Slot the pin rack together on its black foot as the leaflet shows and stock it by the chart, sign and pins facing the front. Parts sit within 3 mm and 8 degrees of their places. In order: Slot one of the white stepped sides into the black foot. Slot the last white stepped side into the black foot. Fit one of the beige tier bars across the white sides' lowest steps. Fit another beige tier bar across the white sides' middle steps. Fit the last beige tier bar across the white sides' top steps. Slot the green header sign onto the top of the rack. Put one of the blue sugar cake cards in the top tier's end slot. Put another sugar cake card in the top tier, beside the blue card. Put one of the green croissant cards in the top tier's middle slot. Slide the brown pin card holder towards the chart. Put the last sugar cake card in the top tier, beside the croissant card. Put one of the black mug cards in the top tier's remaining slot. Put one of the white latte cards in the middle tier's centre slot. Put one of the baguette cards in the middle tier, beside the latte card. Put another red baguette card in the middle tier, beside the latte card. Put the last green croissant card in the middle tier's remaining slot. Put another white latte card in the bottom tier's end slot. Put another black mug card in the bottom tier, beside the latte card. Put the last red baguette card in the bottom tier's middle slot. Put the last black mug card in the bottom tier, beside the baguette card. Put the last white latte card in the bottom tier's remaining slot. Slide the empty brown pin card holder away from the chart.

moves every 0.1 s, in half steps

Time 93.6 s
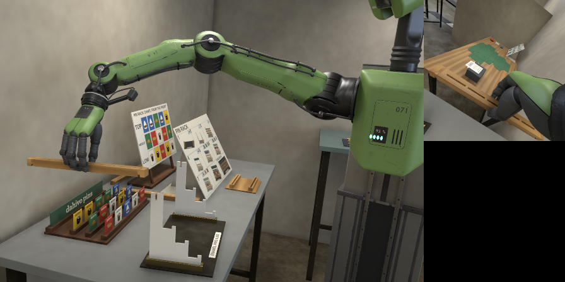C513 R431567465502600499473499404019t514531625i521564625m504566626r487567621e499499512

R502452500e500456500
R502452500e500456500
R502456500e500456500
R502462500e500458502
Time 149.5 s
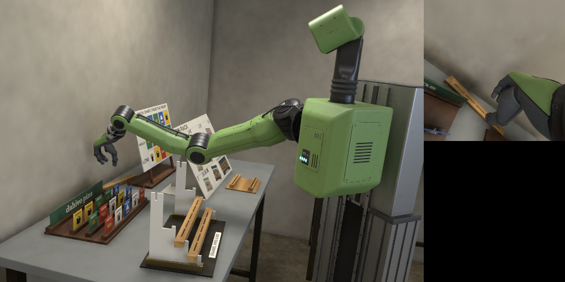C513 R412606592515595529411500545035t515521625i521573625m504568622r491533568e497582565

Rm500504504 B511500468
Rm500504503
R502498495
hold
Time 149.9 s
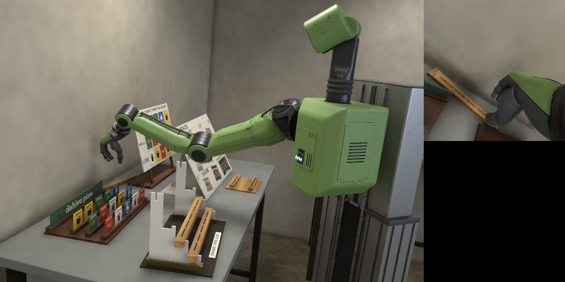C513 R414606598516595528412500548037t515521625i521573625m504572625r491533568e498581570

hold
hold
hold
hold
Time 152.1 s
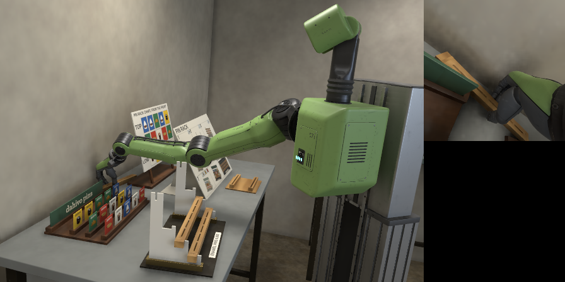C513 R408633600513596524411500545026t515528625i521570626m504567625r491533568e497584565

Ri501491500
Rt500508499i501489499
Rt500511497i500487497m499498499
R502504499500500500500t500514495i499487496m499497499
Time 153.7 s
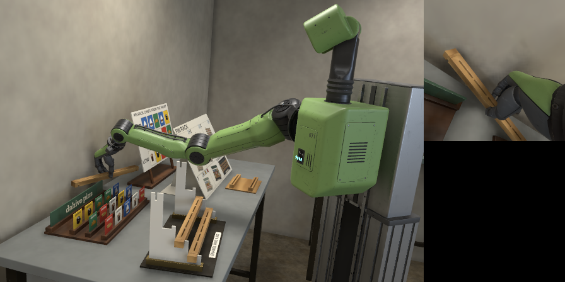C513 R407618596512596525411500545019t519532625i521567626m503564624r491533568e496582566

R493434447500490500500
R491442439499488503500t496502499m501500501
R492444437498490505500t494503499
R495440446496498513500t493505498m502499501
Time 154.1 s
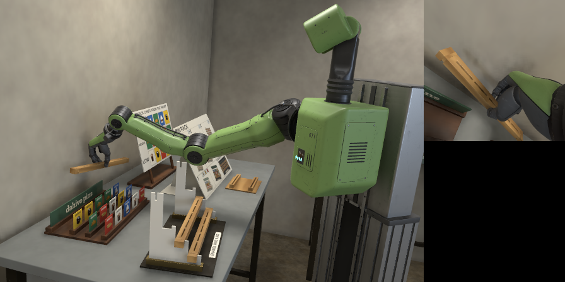C513 R406605584508597525408498538021t514531625i522566626m504568626r491533568e494582562

R499434460495506521500t496509498i500496499
R503434467492508524500t501512497m500495499
R505434470492510524500t506514497i501497499m499493498
R506434472492508527500
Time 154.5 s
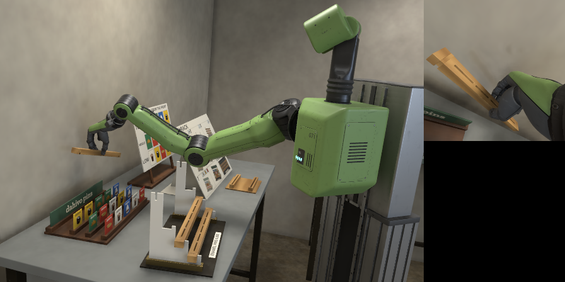C513 R405590576492598520411484543020t512532625i522566626m505569627r491533568e495583563

R508436471492508527500
R508438473492508527500
R508440473491506525500
R507452478491504521500
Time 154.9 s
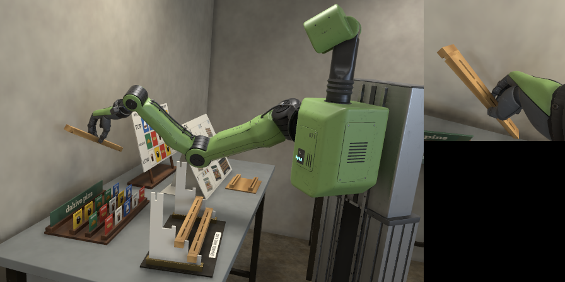C513 R406577570473595515419470549020t515533625i523567626m504568627r491533568e496584564

R505464484494502514500
R503482492497502508500
R500494496
R499500498500500500500
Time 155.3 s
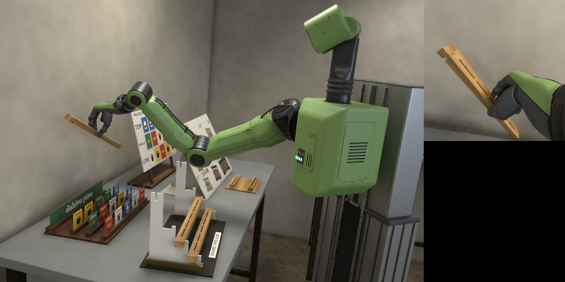C513 R407572567466593512422465551020t515533625i523567626m504568627r491533568e497584565

hold
hold
B496500505
B488500512
B479500523
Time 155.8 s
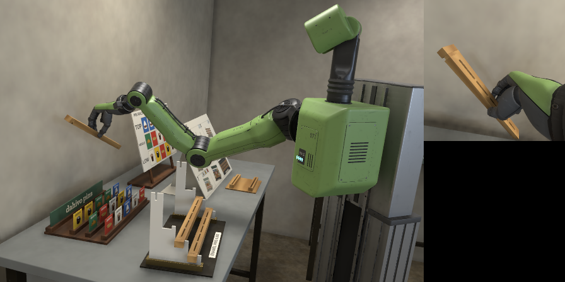C513 R407573566467594512421466550020t515533625i523567626m504568627r491533568e498584564

R506494499 B471499533
B463498544
B456498550
R502498499 B449497555
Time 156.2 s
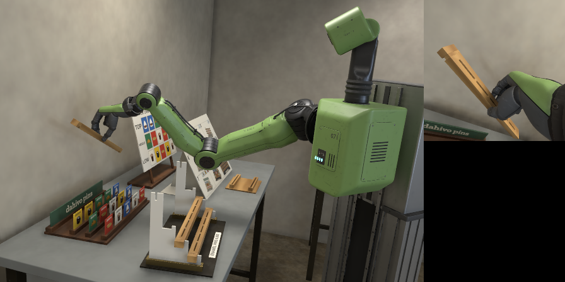C513 R416572551466594508416466541020t515533625i523567626m504568627r491533568e505584559

B443496561
R504498499 B438495566
R501498498 B435495568
R500498498500500500500 B432495570
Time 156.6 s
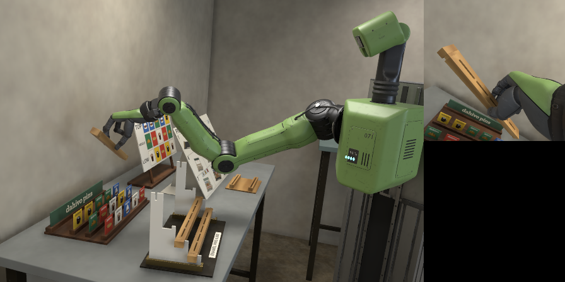C513 R433572526465594501409465524019t515533625i523567626m504568627r491533568e519584551

R500498500 B430494571
B429494572
B430494569
B432495567
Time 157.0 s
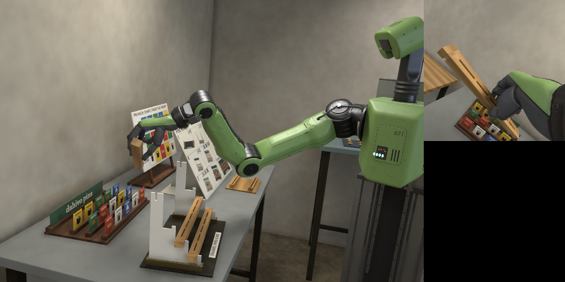C513 R459572503465594493406465504019t515533625i523567626m504568627r491533568e537584546

B434495564
B438495561
R500500500 B442496557
B448497550
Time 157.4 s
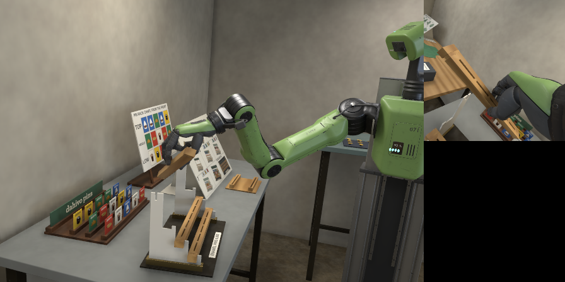C513 R485572488467594486407465486019t515533625i523567626m504568627r491533568e554584546

B454497544
B461497539
R499502497 B469498530
B477498520
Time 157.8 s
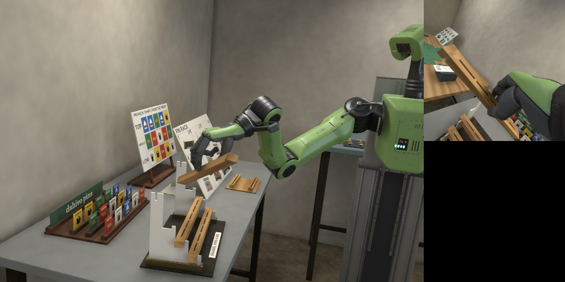C513 R504572482469593482410465474019t515533625i523567626m504568627r491533568e564584548

B485499512
R497500501 B494499505
B502499509
B507499526
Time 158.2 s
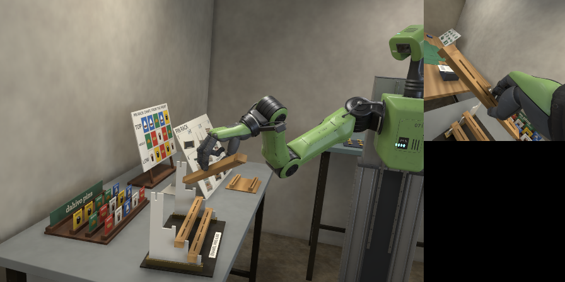C513 R506572482469593482410465472019t515533625i523567626m504568627r491533568e566584549

R501502492 B511499547
B514500561
R504498495 B516500568
B516500568
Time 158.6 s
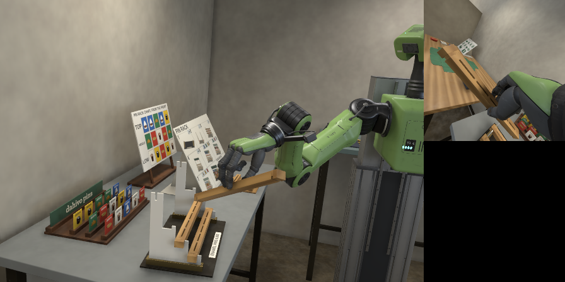C513 R522572450473594478416466459019t515533625i523567626m504568627r491533568e571584526

B514500562
R501498503 B511500550
B507500531
R499498504
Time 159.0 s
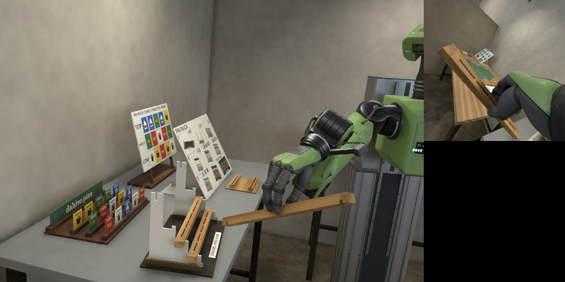C513 R542572425476594474422466447019t515533625i523567626m504568627r491533568e579584507

R495498506
hold
hold
hold
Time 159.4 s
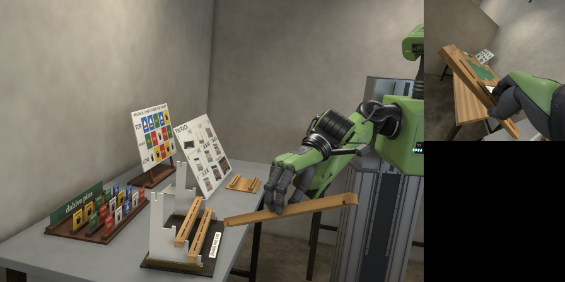C513 R541572425476594474422465447019t515533625i523567626m504568627r491533568e579584507

hold
hold
R479508516506506499500
R456516534511514499500
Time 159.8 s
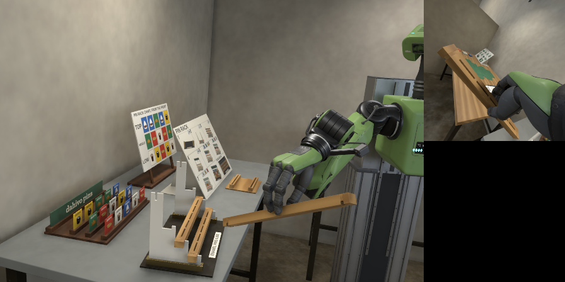C513 R540573426476594476421466448019t515533625i523567626m504568627r491533568e578584507

R439522548515520497500
R432526558517522496500
R431526562518524494500
R432526566518524494500
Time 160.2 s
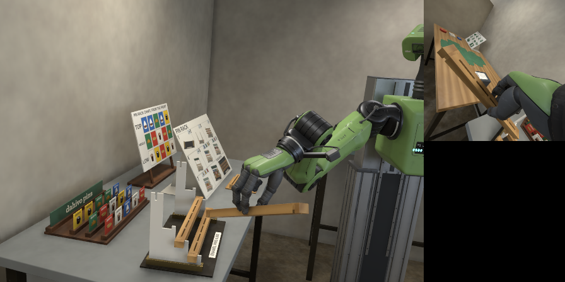C513 R525579438476597492413475458019t515533625i523567626m504568627r491533568e572581512

R435526569518524494500
R437526570518524494500
R440524572518524494500
R442526574517524496500
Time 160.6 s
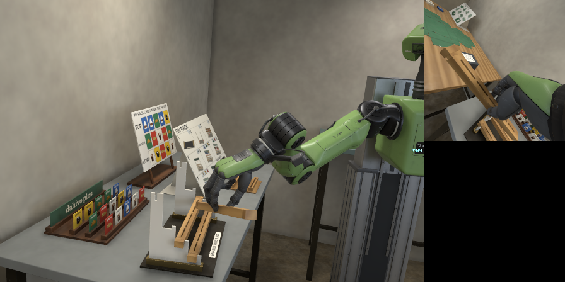C513 R512585454481598509405484472019t515533625i523568626m504568627r491533568e567577518

R445526576517524496500
R446526578518522494500
R449526580518522494500
R451526581517524496500
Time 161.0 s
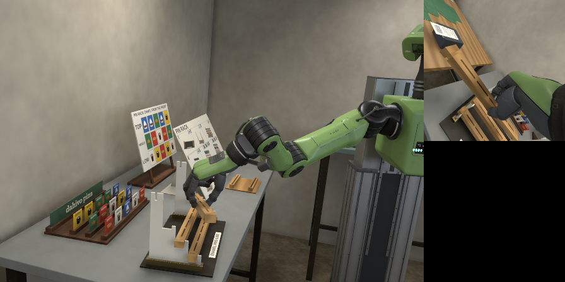C513 R500591471488596524401491487019t515533625i523568626m504568627r491533568e563574523

R454526584517524496500
R457526584517524496500
R460524586515522497500
R464524584515522497500
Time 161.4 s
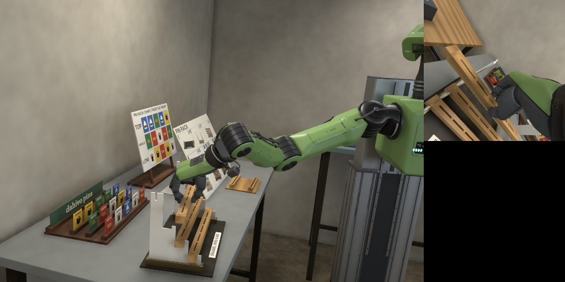C513 R490596490497593537400495504019t515533625i523568626m504568627r491533568e559571529

R470520574513520497500
R477514562510516498500
R489508535507508498500
hold
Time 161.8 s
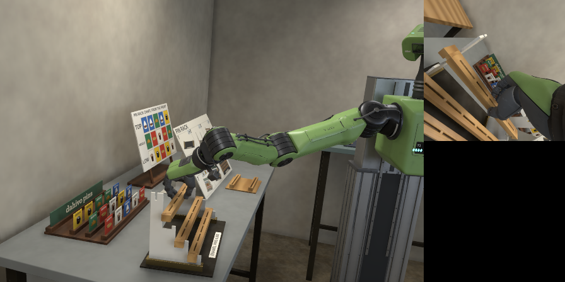C513 R485600503504590543401497516019t515533625i523568626m504568627r491533568e558570532

hold
hold
R500502500502500501500
R501506498
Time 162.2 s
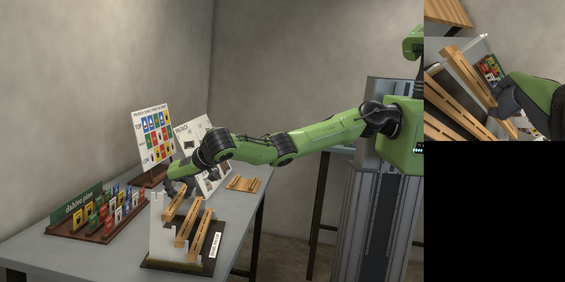C513 R485600503503590544401496515019t515533625i523568626m504568627r491533568e558570532

R500504500502500501500
hold
R502498501
hold
hold
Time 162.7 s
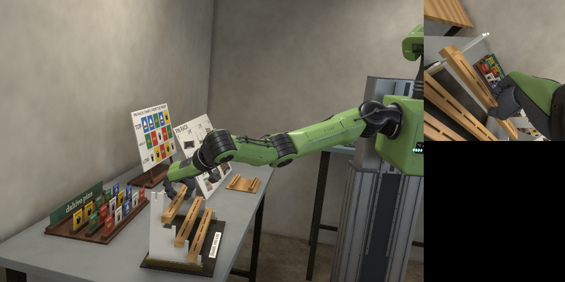C513 R485601503503590545401496515019t515533625i523568626m504568627r491533568e558570532

R500500500
R501504498
R503510497
R501516498
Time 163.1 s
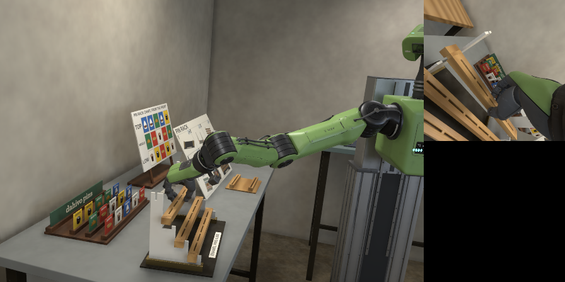C513 R486603503503590544401496515019t515533625i523568626m504568627r491533568e558571532

R500514500
R500512500
R501510498
R501510498
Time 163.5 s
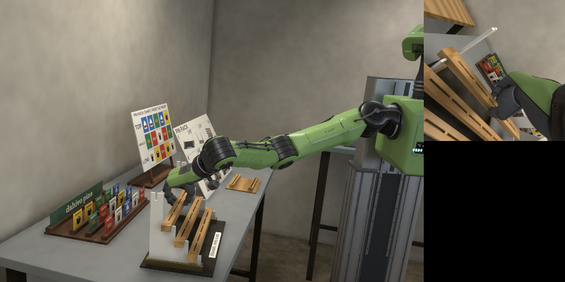C513 R485605503503589545401496515019t515533625i523568626m504568627r491533568e558572532

R500508500501500498500
R502506501
hold
hold
hold
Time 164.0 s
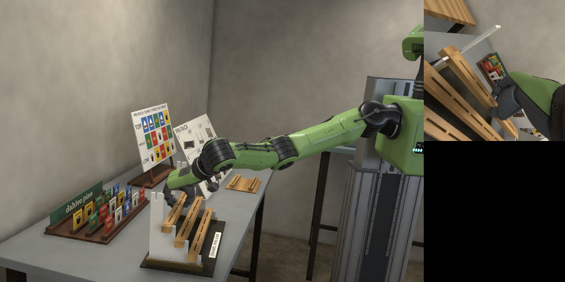C513 R486606503503589545401496515019t515533625i523568626m504568627r491533568e559572532

R500500500t501484500i501510500m500509500r499502510
Rt503480499i500510500m500511500
Rt505479499i500510500m500511500r498503510
Rt500491499i499503500m500502500r499504510
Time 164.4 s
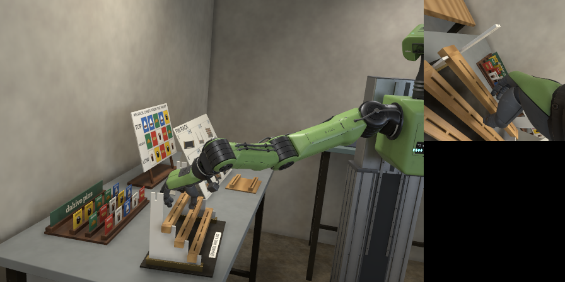C513 R485607503503589545401496515050t519513624i524578626m504579627r489535579e559572532

Rt498502500i498498500m500498499r499505510
Rt497506501m500496499r500506510
Rt498506500m500498499r500507510
Rr500508509
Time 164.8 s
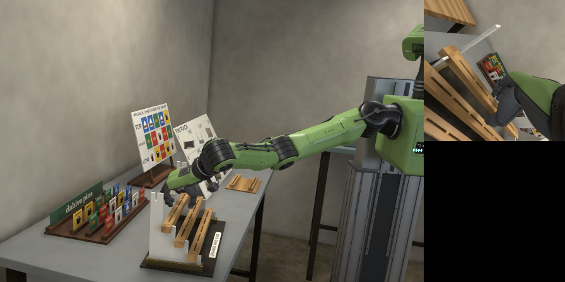C513 R485607503503589545401496515042t515519624i522575626m504575625r489543593e559572532

Rr499509509
Rr499510508
Rr499510508
Rr499510507
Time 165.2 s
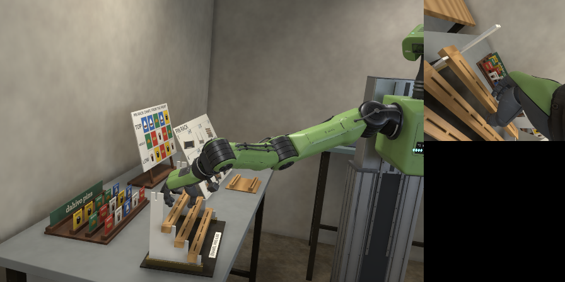C513 R485607503503589545401496515040t515520624i522575626m504575625r488556604e559572532

R500498500r500507506
R500488500r500505505
R500476500r500504504
R503466500499500502500r500504504
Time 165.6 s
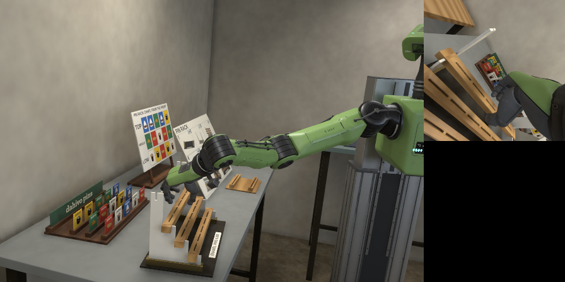C513 R485603503503589545401496515040t515520624i522575626m504575625r488563611e558571532

R504462493497498500500r500504504
R513476459493488499500r500503504
R525494422486480499500r500504504
R535500402484476497500r500504503
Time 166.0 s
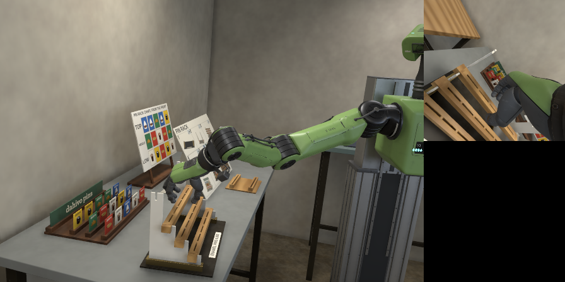C513 R489599491500593538400498505040t515520624i522575626m504575625r488569617e559571529

R539498400484474497500r500504503
R542498402483474499500r500504503
R542498405484476500500r500504503
R545498408486476499500r500504502
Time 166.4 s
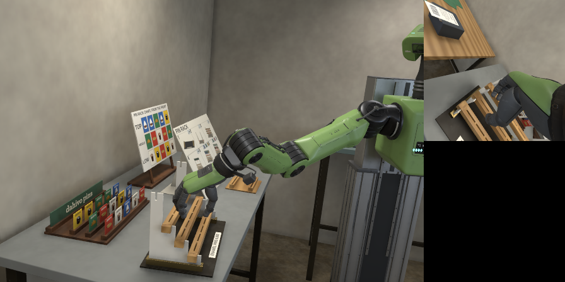C513 R498599470494596526401498486040t515520624i522575626m504575625r488574621e564574521

R548498407486476499500r500502501
R552498406486476499500
R555498408486476499500
R558498411486476499500
